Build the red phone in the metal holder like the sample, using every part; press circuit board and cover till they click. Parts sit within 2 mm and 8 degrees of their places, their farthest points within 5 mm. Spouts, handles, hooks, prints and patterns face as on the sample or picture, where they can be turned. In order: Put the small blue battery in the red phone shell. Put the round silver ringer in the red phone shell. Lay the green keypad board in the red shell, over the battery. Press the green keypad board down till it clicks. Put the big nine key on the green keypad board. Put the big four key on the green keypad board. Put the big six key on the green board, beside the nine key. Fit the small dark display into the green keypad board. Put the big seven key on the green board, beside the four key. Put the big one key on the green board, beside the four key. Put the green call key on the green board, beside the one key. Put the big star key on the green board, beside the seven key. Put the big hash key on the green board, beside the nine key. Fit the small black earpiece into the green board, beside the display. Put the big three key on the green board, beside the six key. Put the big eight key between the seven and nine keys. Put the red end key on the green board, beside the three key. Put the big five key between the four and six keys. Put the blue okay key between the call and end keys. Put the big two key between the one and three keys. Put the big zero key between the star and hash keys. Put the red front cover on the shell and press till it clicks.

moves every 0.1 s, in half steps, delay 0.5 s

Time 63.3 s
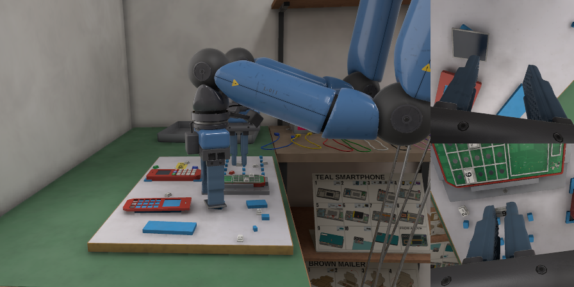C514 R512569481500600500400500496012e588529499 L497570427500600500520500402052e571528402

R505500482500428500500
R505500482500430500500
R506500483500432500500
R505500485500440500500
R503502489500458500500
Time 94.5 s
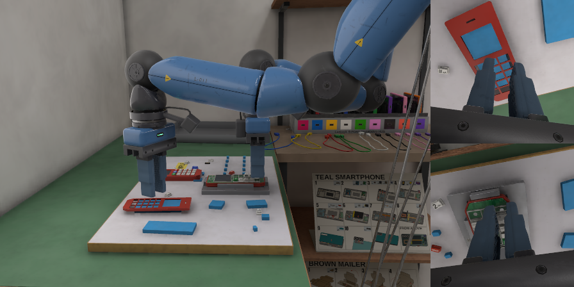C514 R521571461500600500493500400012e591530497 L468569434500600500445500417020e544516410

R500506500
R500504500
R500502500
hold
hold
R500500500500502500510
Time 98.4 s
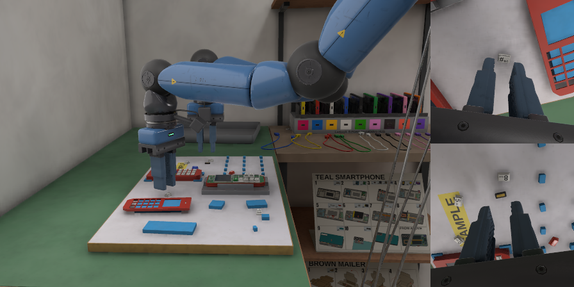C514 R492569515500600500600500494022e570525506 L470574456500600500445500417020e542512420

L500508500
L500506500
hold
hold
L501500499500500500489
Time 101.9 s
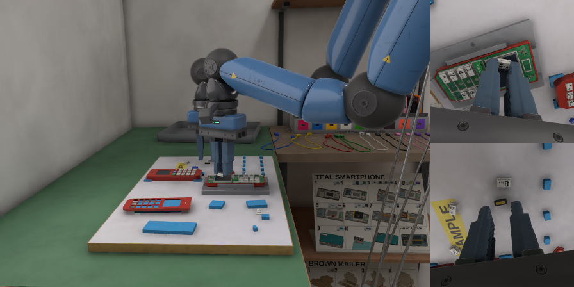C514 R492575515500600500600500494022e571525506 L504569465499600500421500561012e565524416

L544502511501562499500
L529502508500544500500
L517504503500524500500
L507506502500510500500
L501506501
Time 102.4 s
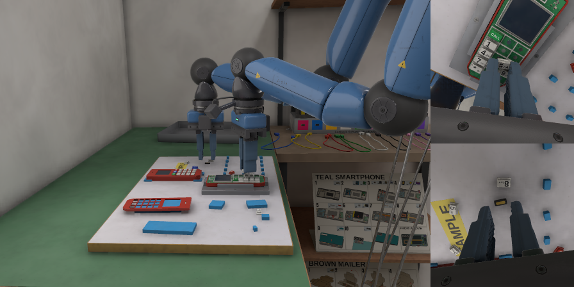C514 R492575515500600500600500494022e571525506 L518570468499600500478500598012e573527414

hold
hold
hold
R500504500500498500500 L500502500
R500510500500496500500 L500506500
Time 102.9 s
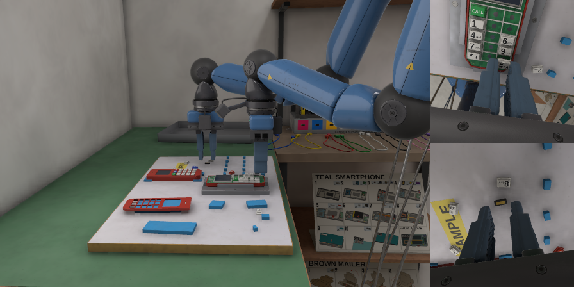C514 R492575515500600500600500494022e571525506 L524571470500600500507500600012e577528412

R500512500500496500500 L499510499
R500512500500496500500 L499510499
R500512500
R500510500
hold
hold
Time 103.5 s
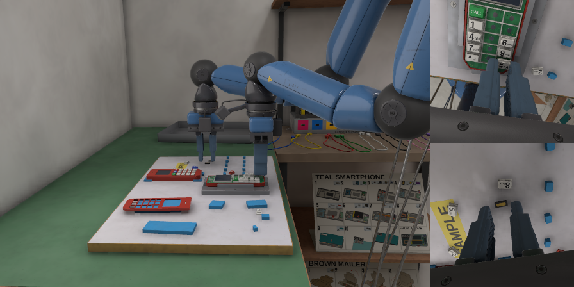C514 R492576515500600500600500496022e571525506 L524572470500600500507500600012e577528412

R500500500
hold
L500500500
hold
hold
hold
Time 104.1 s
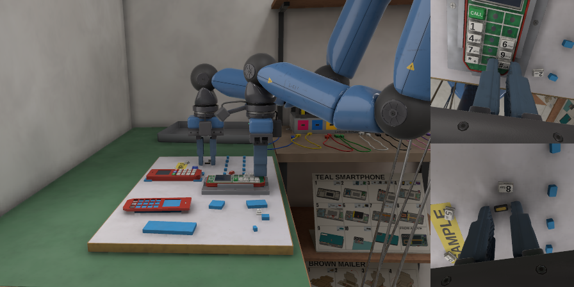C514 R492579515500600500600500497022e571525506 L524572470499600500507500600012e577528412

R500500500500500500488 L500500500500500500510
L500500500500500500505
hold
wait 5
R500490500 L500496500
R501480499500502500500 L501490499500500500503
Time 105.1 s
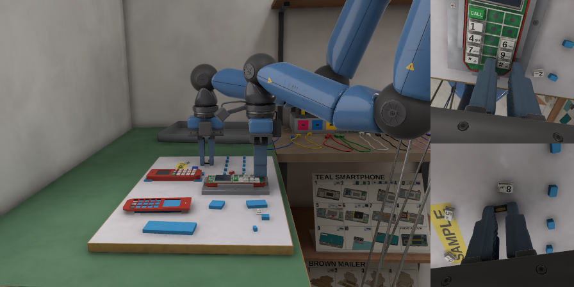C514 R492579515500600500600500497014e571525506 L523572470500600500507500600017e577528412

R500468492500508500500 L500486489
R502462482500518500500 L497484473
R503466459500540500500 L489490444500502500500
R503478436500560500500 L486498417
R502488426501570499500 L483500403500502500500
R501496422499574499500 L482500399500502500500
R502500421497576500500 L481502398500502500500
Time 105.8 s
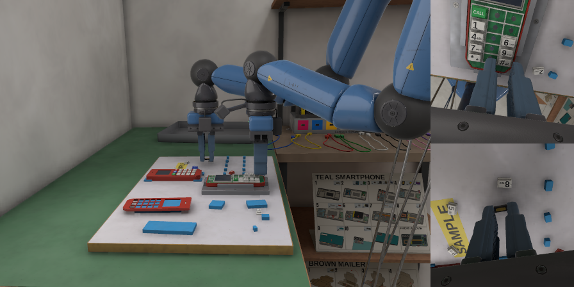C514 R492575515500600500600500495014e571525506 L524571469500600500507500600017e577528411

R502500424500576500500 L483508403
R502500424500576500500 L487514425497502500500
R502500424499576501500 L490518449
R502500424497576500500 L495516474500502500500
R502500429499572499500 L499512493
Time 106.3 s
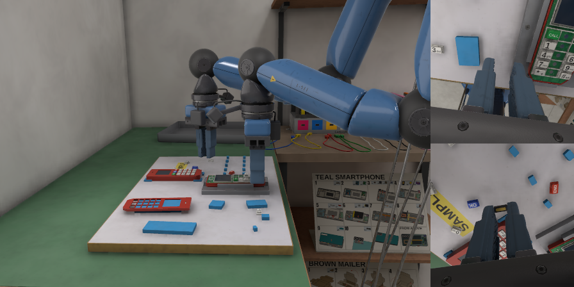C514 R492569498500600500582500443014e571525501 L519569447500600501509499600020e583530402

R502504446500554500500
R503510465499536501500 L500502500
R501510483499518501500
R500506497500506500500
R500502500
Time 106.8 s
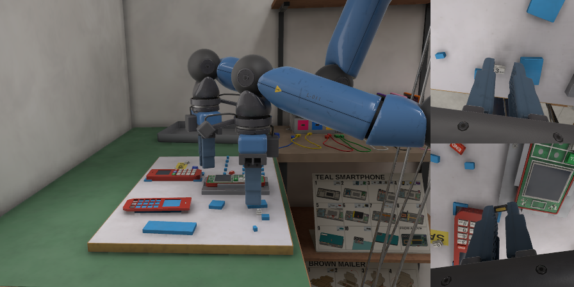C514 R493569476500600500523500403014e570524495 L516573429500600501511499599020e588531397

hold
R500500500
hold
hold
R501504501 L500504500499498501500
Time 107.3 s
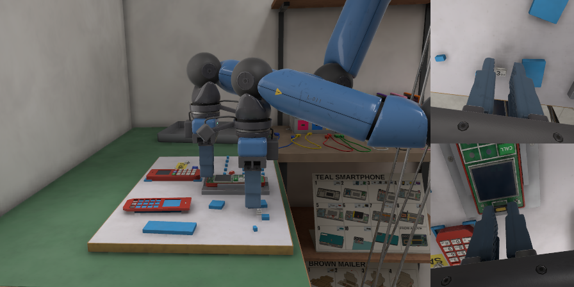C514 R493571468500600500492500400014e569524492 L516574429500600500511500599020e588531397

R501508501 L500510500499496501500
R500506500 L503514500500496500500
R500504500 L501512499500496500500
L500510500
L500510500
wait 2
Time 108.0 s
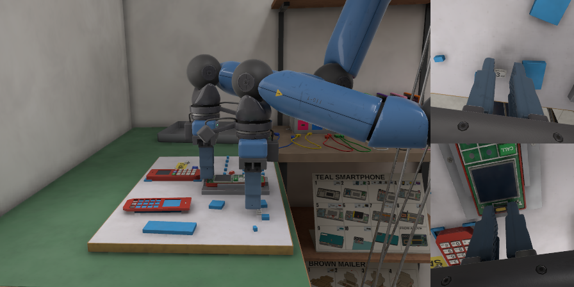C514 R493573468500600500492500400014e569524492 L516575429500600500509500600020e588531397

hold
R500500500500498500510 L500500500500500500489
R500500500500500500505
hold
hold
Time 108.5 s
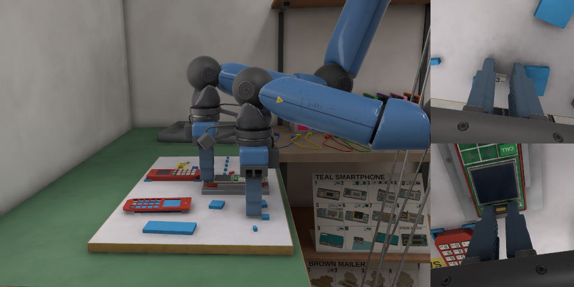C514 R493573468500600500492500400014e569524492 L516578429500600500507500600020e589531397

hold
hold
hold
hold
R500492500 L500490500
R501486501500498500500 L500482503
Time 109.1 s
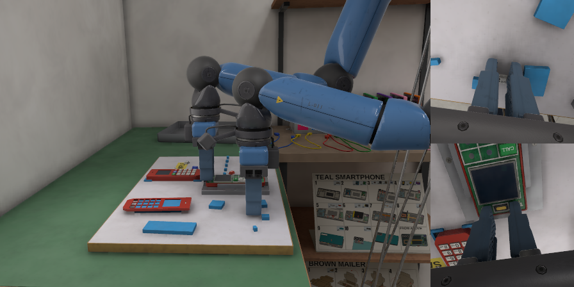C514 R493573468500600500492500400019e569524492 L516578429500600500507500600014e588531397

R500482511500490500500 L498470513
R501484527500480500500 L496464528
R501490557500458500500 L491470561
R502496584500436500500 L486482590
R501500598500426500500 L485492604
R500500602500424500500 L484498608
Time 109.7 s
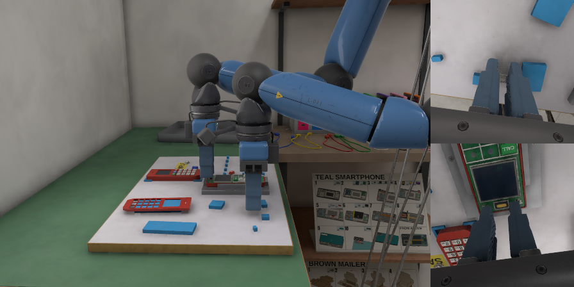C514 R493571468500600500494500400019e569524492 L516575429500600500507500600013e588531397

R501500603500422500500 L485498607
R501500600501422499500 L486498599
R501502600503422500500 L491502572
R500504596501424501500 L494506544
R502512578500438500500 L497506520
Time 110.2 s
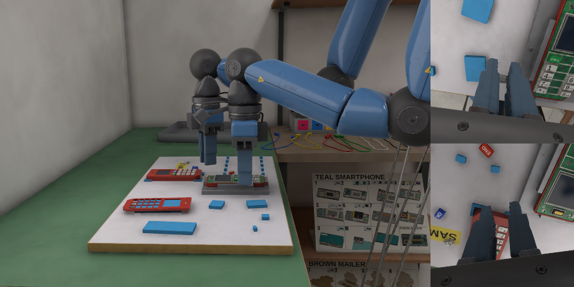C514 R493569488500600500545500411019e571525498 L513570450500600499507501600013e578529404

R501518554503456500500 L498506504
R499516528503476500500
R500512508
R500506500500498500500
hold
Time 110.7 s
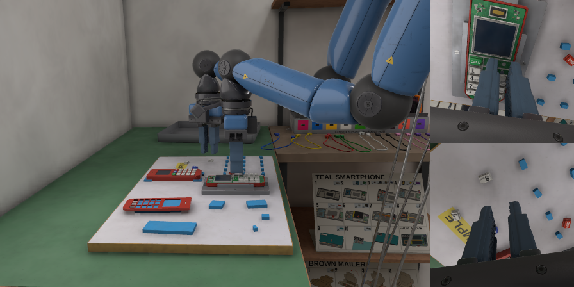C514 R494570516500600499593500463019e572525506 L510570471500600499507501600013e568525417

hold
R500504500500502500500 L501502501
R501510499500504500500 L501506501
R501512499500504500500 L500510500
R500514500500504500500 L501510499
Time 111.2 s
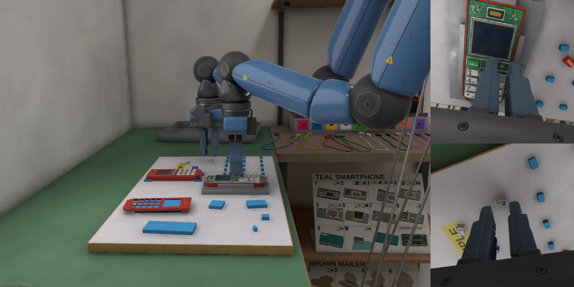C514 R494574521500600500598500478019e572525508 L510571471500600500507500600013e568525417

R500512500
R500508500
R500506500
hold
hold
hold
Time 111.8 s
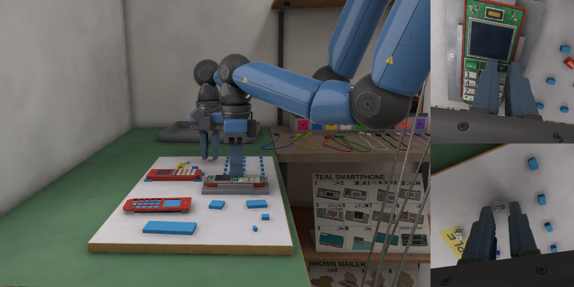C514 R494577521500600500597500475019e572525508 L510572471500600500507500600013e568525417

L500502500
L500498500500498500500
L501498499
hold
L499502499
L500504500
L500504500
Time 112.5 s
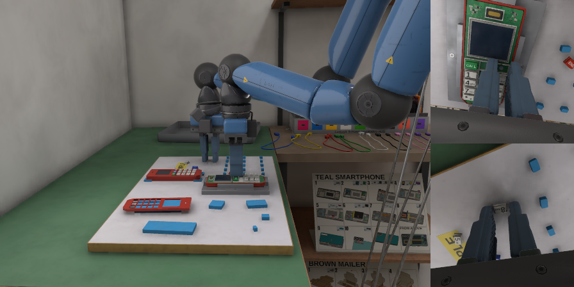C514 R494578521500600500597500475019e572525508 L510572471500600500507500600013e568525417

hold
hold
R499500499500500500490 L500502500500500500510
L500502500500500500504
hold
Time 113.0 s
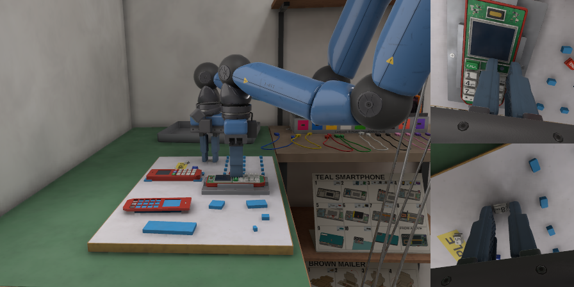C514 R494578521500600500597500475019e572525508 L510573471500600500506500600013e568525417

hold
hold
hold
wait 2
L500494500
L500488500500500500503
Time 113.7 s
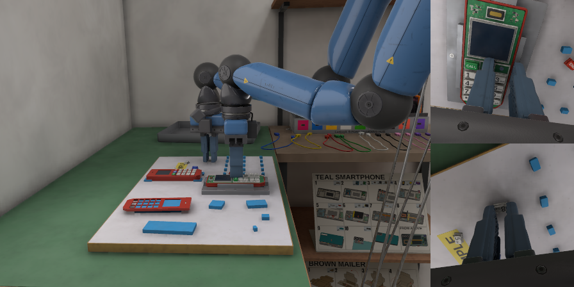C514 R494578521500600500597500475012e572525508 L510573471500600500506500600017e568525417

L497484497500492500500
L495482491501482499500
L485488481501462499500
L477496472500442500500
L473500468500432500500
R500498500 L473500465500428500500
R500492500 L474500467500426500500
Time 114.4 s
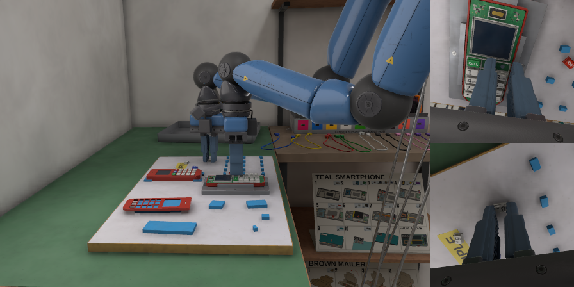C514 R494578521500600500597500475012e572525508 L510571470500600500504500600017e568525417

R501484499500502500500 L474500467500426500500
R507472487500510500500 L471500467500426500500
R514466471500522500500 L471498467499426501500
R523470443500540500500 L473498465499424501500
R532478423500554500500 L473500465500424500500
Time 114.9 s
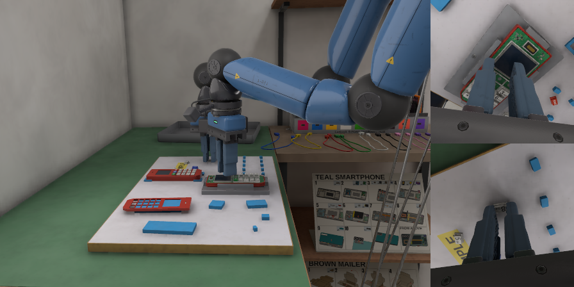C514 R494578521500600500597500475012e572525508 L504569463500600500452500588020e566525415

R537488413500562500500 L473500465500426500500
R538496409499566499500 L473498465500426500500
R537500408499568499500 L471498467500426500500
R537500408499568499500 L471500467500426500500
R540500408500566500500 L474500467500426500500
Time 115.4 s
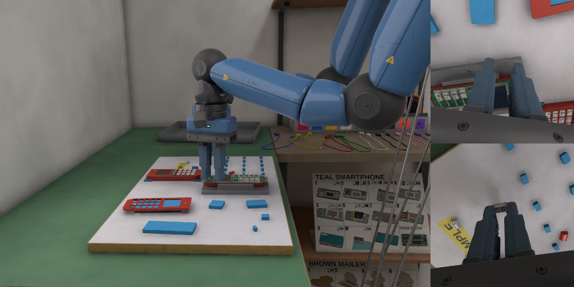C514 R497571514500600500591500458012e575526506 L496569454500600500406500534020e563525412

R538500409499566501500 L474500467500426500500
R535500415497564500500 L474498467500430500500
R531502422499556499500 L477498470500438500500
R521504447499540499500 L484500480500456500500
R511506471499522501500 L492500491500476500500
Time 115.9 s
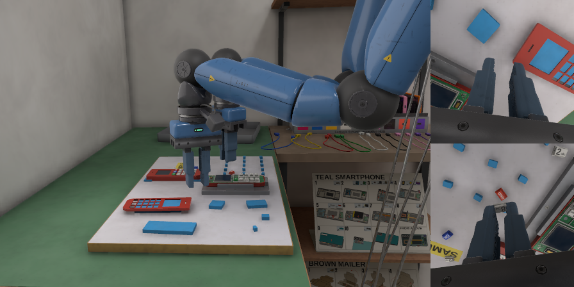C514 R507569489500600501548500412012e584529500 L488570444500600500407500463020e559524410

R503506489499510501500 L497500497500490500500
R501506499
hold
hold
hold
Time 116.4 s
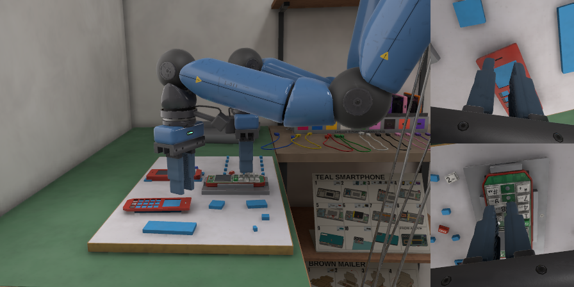C514 R516570468500600501497501400012e588529497 L481569436500600500445500417020e556522408

R500502500
R500506500
R500506500
hold
hold
R500500500500498500510
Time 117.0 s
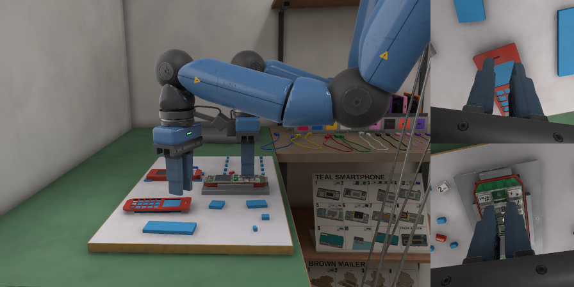C514 R516571466500600500492500400012e588529497 L481570435500600500448500414020e556522408

R500500500500498500505
hold
hold
hold
hold
hold
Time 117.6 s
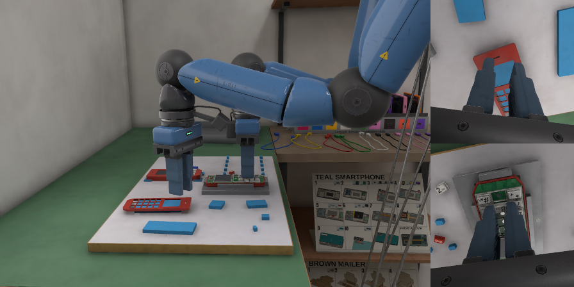C514 R516572466500600500493500400012e588529497 L481570436500600500448500414020e556522408

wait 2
R501494499
R501490501500500500503
R498488510500492500500
R494488522500480500500
R487492542500458500500
R480498560500440500500
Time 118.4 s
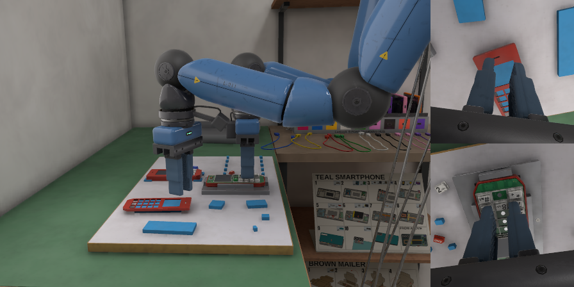C514 R516572466500600500493500400017e588529497 L481570436500600500448500414020e556522408

R478500570500432500500
R476500574500428500500 L500498503
R476500574503428500500 L503498509
R476498574503428500500 L508500520
R476498574500426500500 L521500546
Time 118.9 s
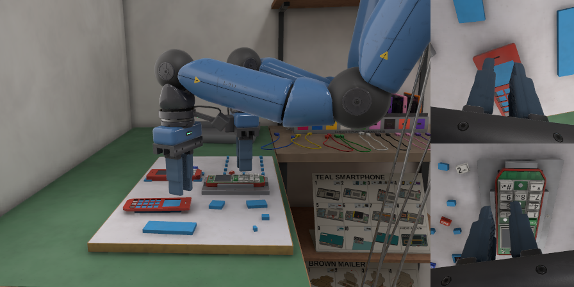C514 R514569473500600500517500401020e588529498 L481570435500600501448500414020e556522408

R476500574500426500500 L533500570
R476500574501426501500 L540500586
R476500574501426501500 L542500595
R478500573501428501500 L542498595500500500500
R478498573501428501500 L541498593
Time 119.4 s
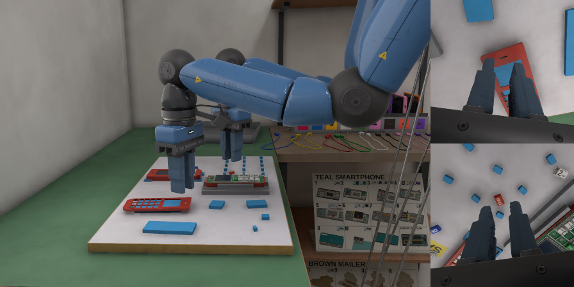C514 R507569494500600500576499435020e585529501 L482570439500600500448500414020e556522409

R476498574500426500500 L541500593
R476500574500426500500 L541500593
R476500574501428501500 L541502593
R477498571501428501500 L540506589
R478498567501430501500 L532514569
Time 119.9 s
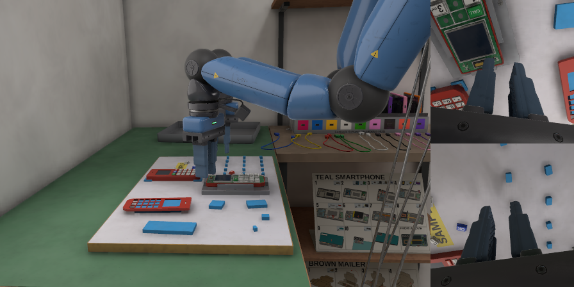C514 R501570515500600500600500499020e579528505 L494569464500600500448500414020e559522417

R481498562501438501500 L520518544
R487498542503458500500 L511516520
R492498521501476499500 L503510506
R497500508500490500500
hold
